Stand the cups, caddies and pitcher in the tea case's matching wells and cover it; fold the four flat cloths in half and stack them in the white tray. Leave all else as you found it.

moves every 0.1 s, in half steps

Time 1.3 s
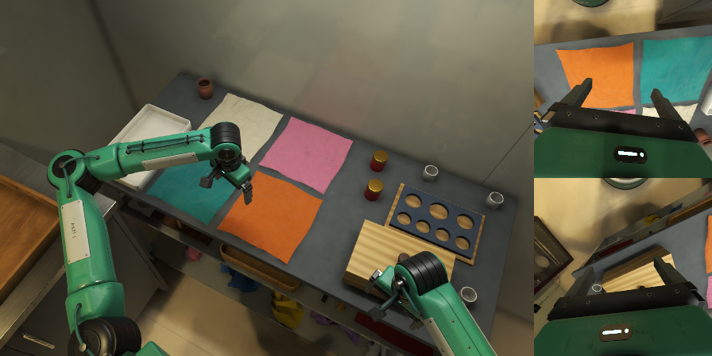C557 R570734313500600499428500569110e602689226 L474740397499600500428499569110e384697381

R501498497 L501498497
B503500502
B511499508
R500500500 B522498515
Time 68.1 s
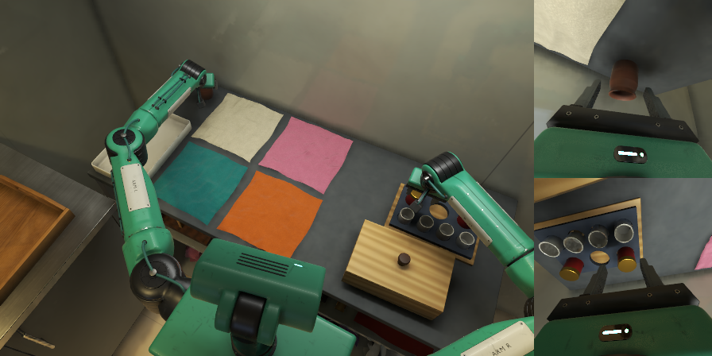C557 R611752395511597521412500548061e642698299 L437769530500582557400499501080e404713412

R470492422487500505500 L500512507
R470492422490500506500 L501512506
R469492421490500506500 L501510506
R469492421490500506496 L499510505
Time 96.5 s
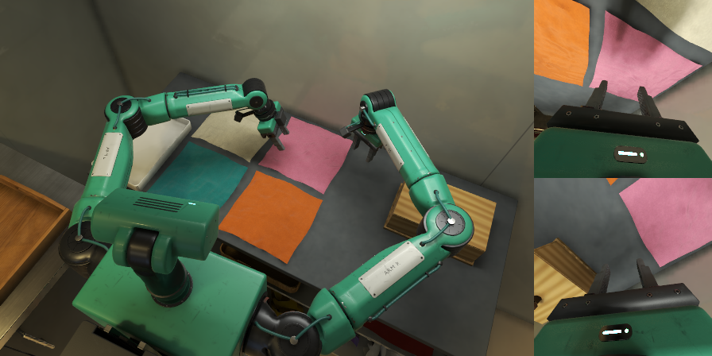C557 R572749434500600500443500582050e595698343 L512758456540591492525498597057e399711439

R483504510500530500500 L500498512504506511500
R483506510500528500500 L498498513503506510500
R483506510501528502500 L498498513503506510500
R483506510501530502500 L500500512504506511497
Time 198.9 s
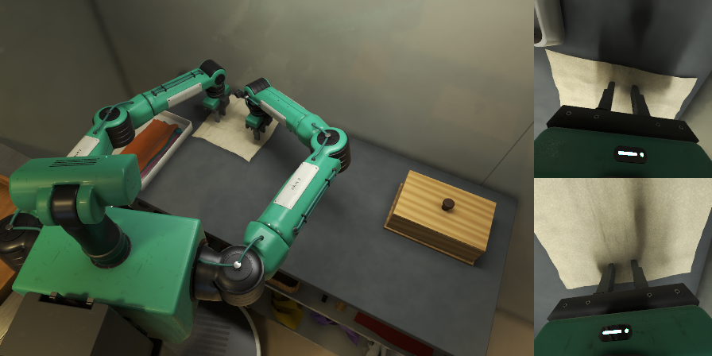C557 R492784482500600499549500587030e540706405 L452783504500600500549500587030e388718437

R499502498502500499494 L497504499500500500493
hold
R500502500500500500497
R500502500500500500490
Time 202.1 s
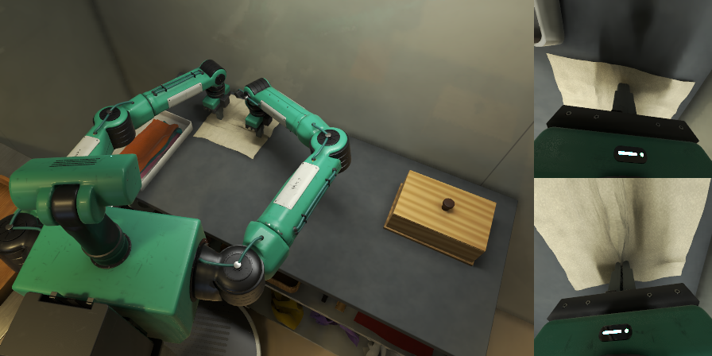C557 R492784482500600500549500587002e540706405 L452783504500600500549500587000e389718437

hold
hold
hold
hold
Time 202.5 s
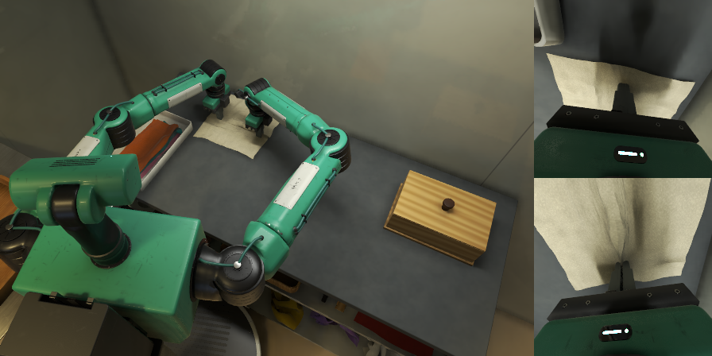C557 R492784482500600500549500587002e540706405 L452783504500600500549500587000e388718437

hold
hold
hold
hold
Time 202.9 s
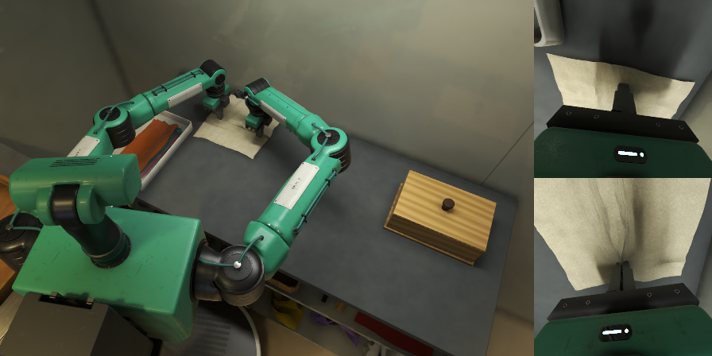C557 R492784482500600500549500587002e540706405 L452783504500600500549500587000e388718437

hold
hold
hold
hold
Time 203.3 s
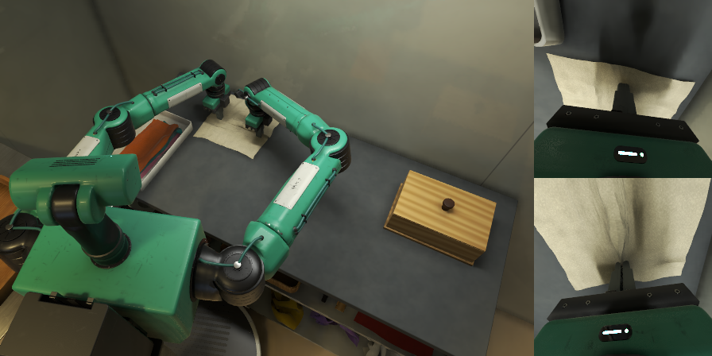C557 R492784482500600500549500587002e540706405 L452783504500600500549500587000e388718437

hold
hold
hold
hold
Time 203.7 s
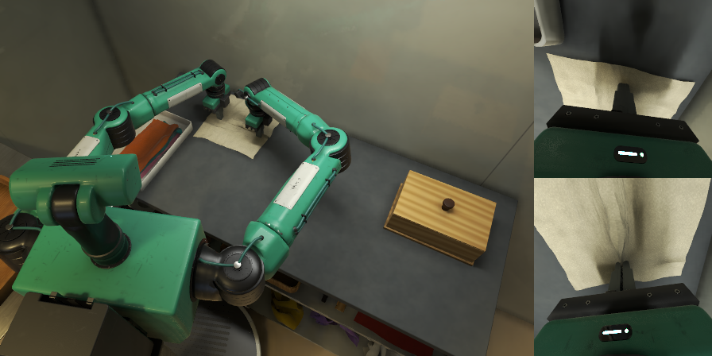C557 R492784482500600500549500587002e540706405 L452783504500600500549500587000e388718437

hold
hold
hold
hold
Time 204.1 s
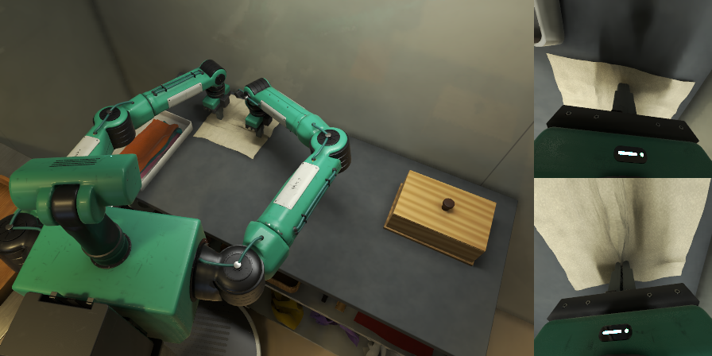C557 R492784482500600500549500587002e540706405 L452783504500600500549500587000e388718437

hold
hold
hold
hold
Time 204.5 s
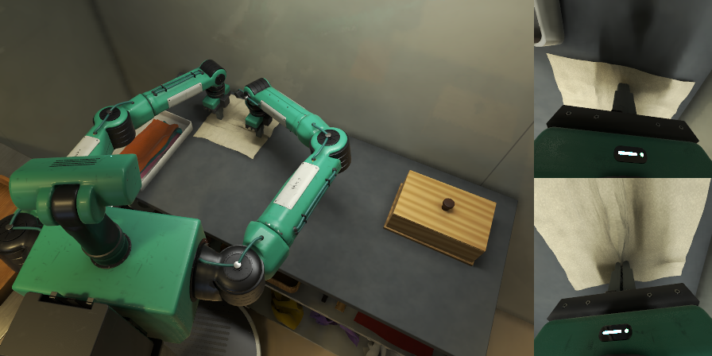C557 R492784482500600500549500587002e540706405 L452783504500600500549500587000e388718437

hold
hold
hold
hold
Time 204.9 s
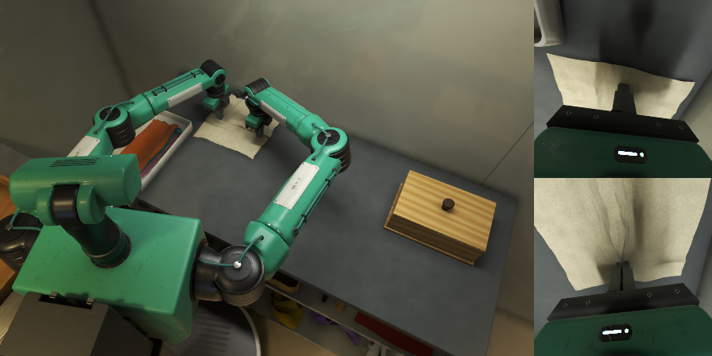C557 R492784482500600500549500587002e540706405 L452783504500600500549500587000e388718437

hold
hold
hold
hold
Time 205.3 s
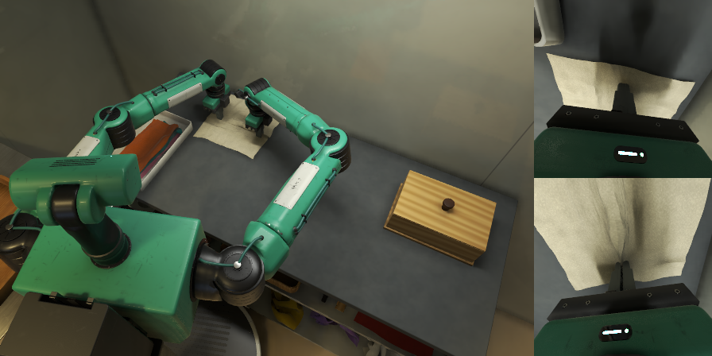C557 R492784482500600500549500587002e540706405 L452783504500600500549500587000e388718437

hold
hold
hold
hold
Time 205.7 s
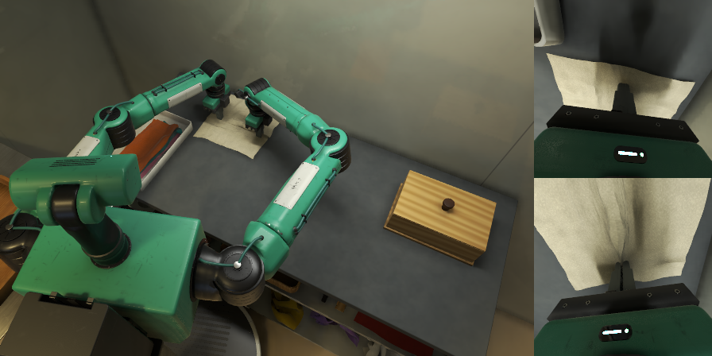C557 R492784482500600500549500587002e540706405 L452783504500600500549500587000e388718437

hold
hold
hold
R499498498 L499498498e505494497
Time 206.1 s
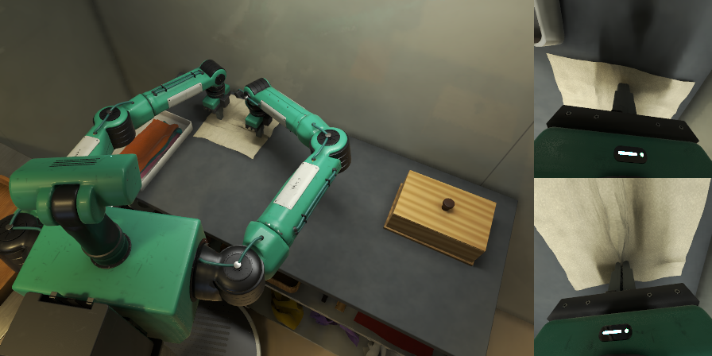C557 R492784482500600500549500587002e540706405 L452783504500600500549500587000e388718437

R499492498e495492503 L499490498500502500522
R499486498 L499482498
R499480498 L498480497502500499540
R499480498 L496482498
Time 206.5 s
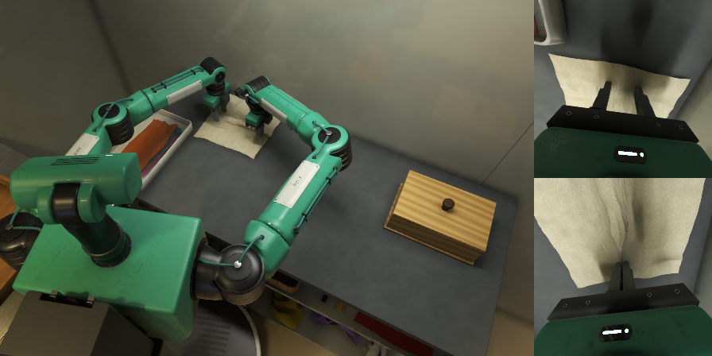C557 R492781482500600500550500587002e540704405 L453780504500600501549500587045e388716437

R499482498 L496486498
R498484497
R498486497 L499498498
R499490498 L499504498
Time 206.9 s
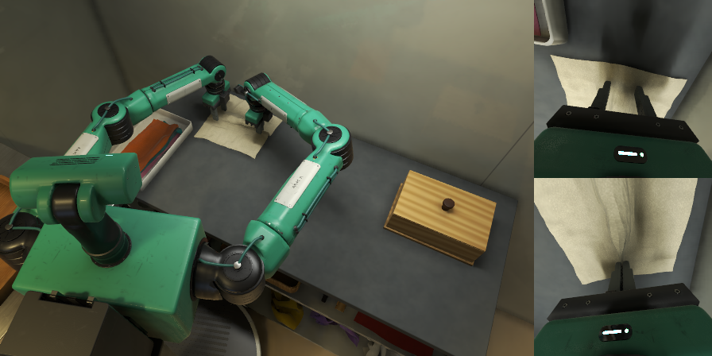C557 R492778482500600500549500587002e541703404 L453779505500600500549500587045e388715437

R499494498 L498512497
R497496499 L496514498
L496514498
L498512497
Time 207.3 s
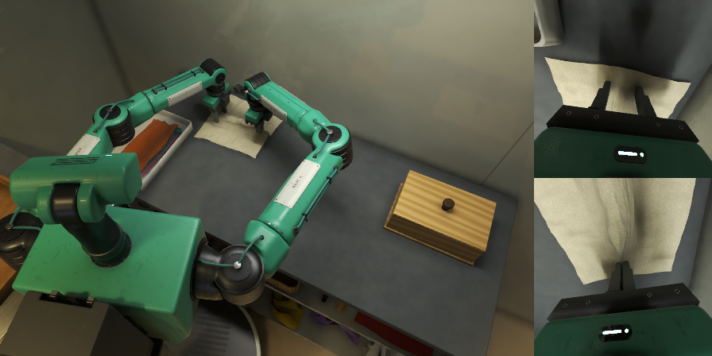C557 R492778482500600500550500587002e541702404 L453782505500600500549500587045e389717437

L498508497
L498504497
R499498498
hold
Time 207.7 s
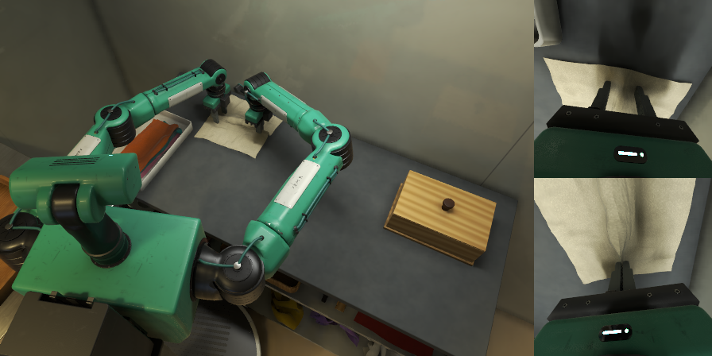C557 R492778482500600500549500587002e541702404 L453783505500600500549500587045e389717437

hold
L498504497499500498494
hold
hold
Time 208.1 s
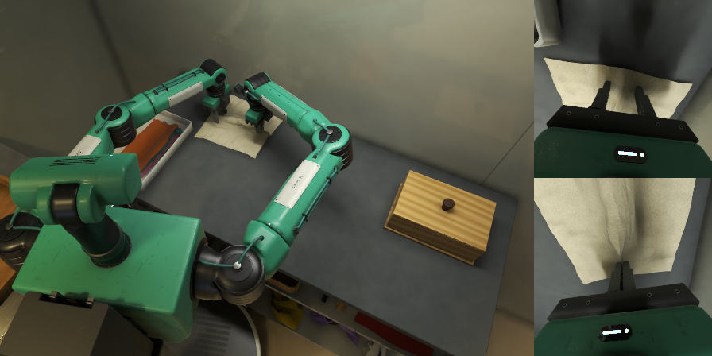C557 R492778482500600500550500587002e541702404 L453783505500600500549500587045e390717437

hold
hold
hold
L498504497502500499493
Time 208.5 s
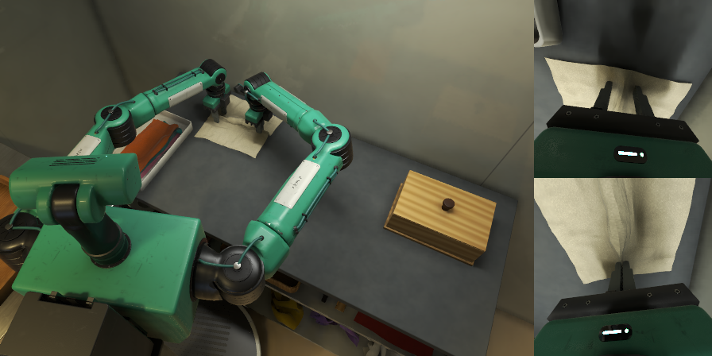C557 R492778482500600500550500587002e541702404 L453783504500600500549500587034e389717437

hold
hold
hold
L499504498500500500493
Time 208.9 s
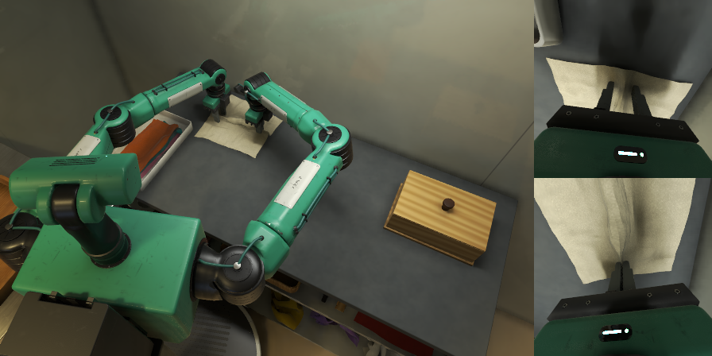C557 R492778482500600500550500587002e541702404 L453783504500600500549500587027e389717437

hold
hold
hold
L498502497502500499494
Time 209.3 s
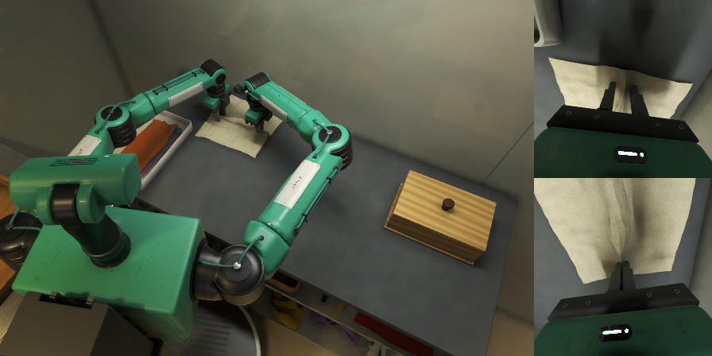C557 R492778482500600500550500587002e541702404 L453783504499600500549500587022e390717436

hold
hold
hold
L499504498499500498493
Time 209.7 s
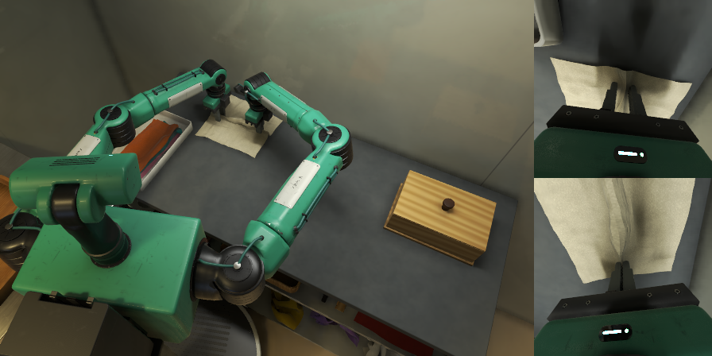C557 R492778482500600500550500587002e541702404 L453783504499600500550500587015e389717437

hold
hold
hold
L497504499502500499494
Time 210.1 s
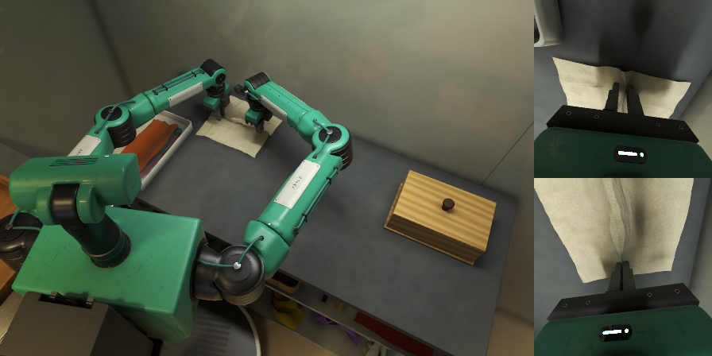C557 R492778482500600500550500587002e541702404 L453783504500600500549500587009e390717437

hold
hold
hold
L498504497500500500495
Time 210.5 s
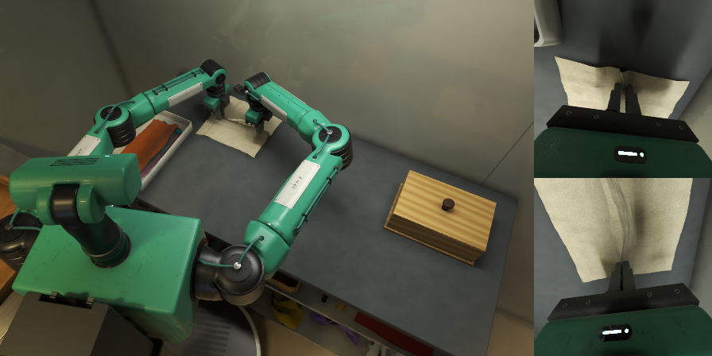C557 R492778482500600500550500587002e541702404 L453783504500600500549500587002e389717437

L498504497500500500495
hold
hold
hold
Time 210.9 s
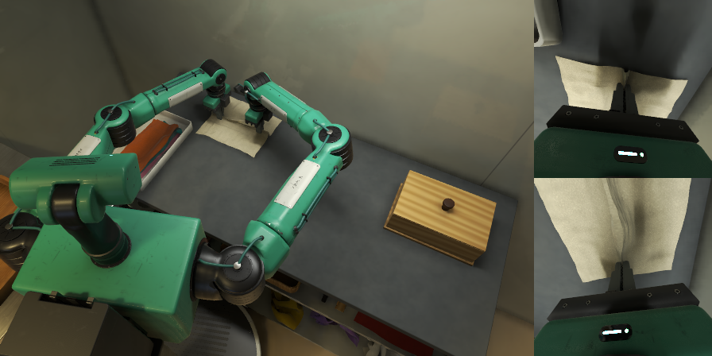C557 R492778482500600500550500587002e541702404 L453783504500600500549500587002e389717437

hold
hold
hold
hold
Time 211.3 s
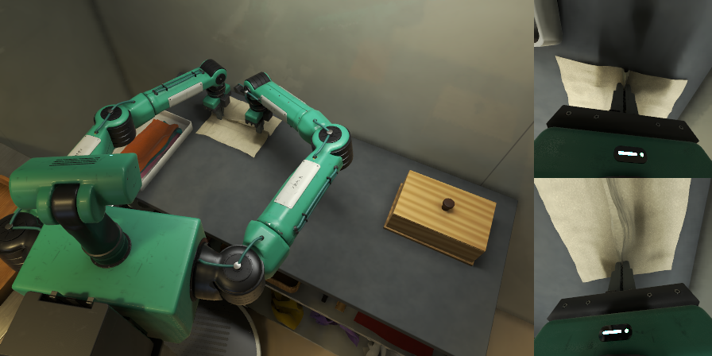C557 R492778482500600500550500587002e541702404 L453783504500600500549500587002e389717437

hold
hold
hold
hold
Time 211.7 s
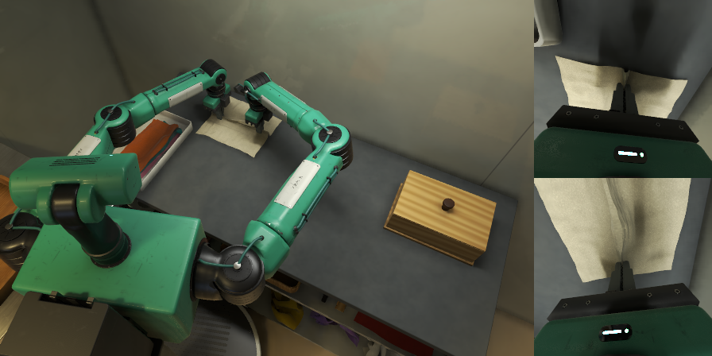C557 R492778482500600500550500587002e541702404 L453783504500600500549500587002e389717437

hold
hold
hold
hold
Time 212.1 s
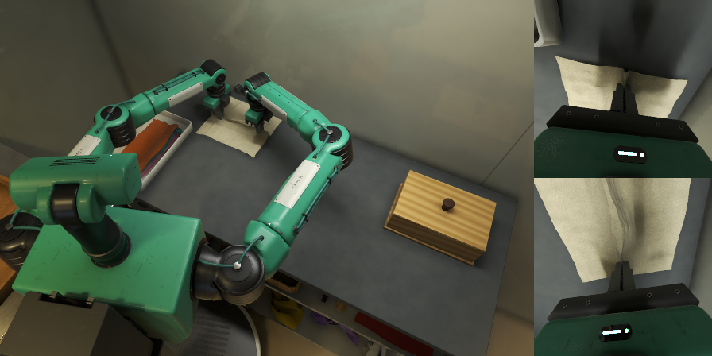C557 R492778482500600500550500587002e541702404 L453783504500600500549500587002e389717437

hold
hold
hold
hold
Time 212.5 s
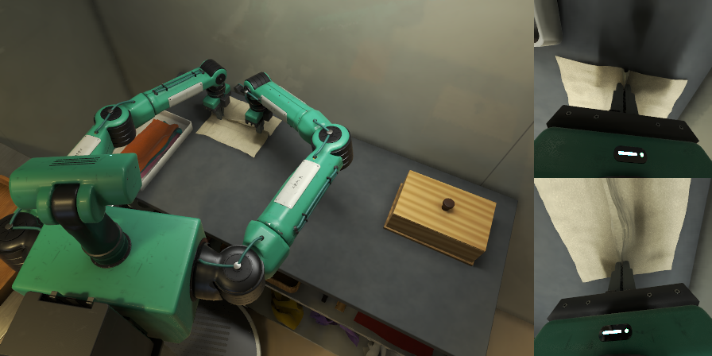C557 R492778482500600500550500587002e541702404 L453783504500600500549500587002e389717437

hold
hold
hold
hold
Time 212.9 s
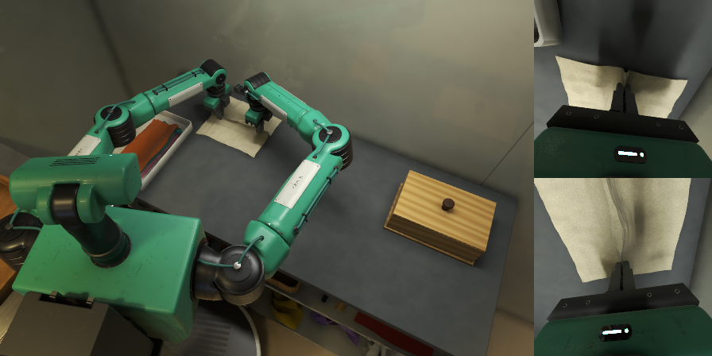C557 R492778482500600500550500587002e541702404 L453783504500600500549500587002e389717437

hold
hold
hold
hold
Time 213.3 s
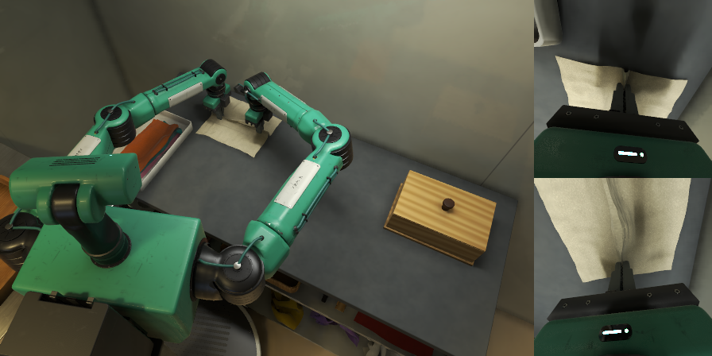C557 R492778482500600500550500587002e541702404 L453783504500600500549500587002e389717437

hold
hold
hold
hold
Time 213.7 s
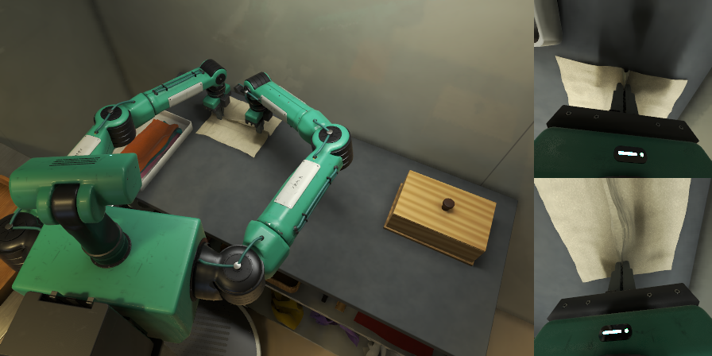C557 R492778482500600500550500587002e541702404 L453783504500600500549500587002e389717437

hold
hold
hold
hold
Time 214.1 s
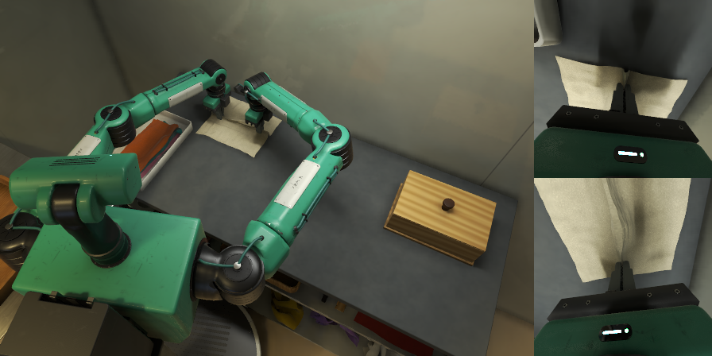C557 R492778482500600500550500587002e541702404 L453783504500600500549500587002e389717437

hold
hold
hold
hold
